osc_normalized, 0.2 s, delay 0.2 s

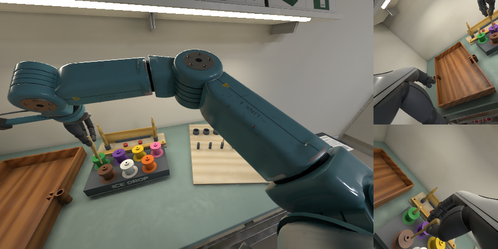R 608 3 240, 0 0 -100, 97 -23 0, 4, tips 16 38 124, 24 57 126, 6 59 125. L 388 391 315, 0 0 -100, -100 0 0, 96, tips 15 12 123, 21 -106 124, 4 -106 125. Base. Head -38 33. Camera 171 -55 503, 66 -52 -54, -62 -79 0

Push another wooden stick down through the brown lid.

[-0.013, 0.006, -0.080, 0.003, -0.069, 0.000, 1.00, 0.000, 0.000, 0.000, 0.000, 0.000, 0.000, 0.000, 0.000, 0.000, 0.000, 0.000, 0.000, 0.000, 0.000, 0.000, -1.00, 0.000, 0.000, 0.000, 0.000, 0.000, 0.000, 0.000, 0.000, 0.000, 0.000, 0.000, 0.000, 0.000, 0.000]
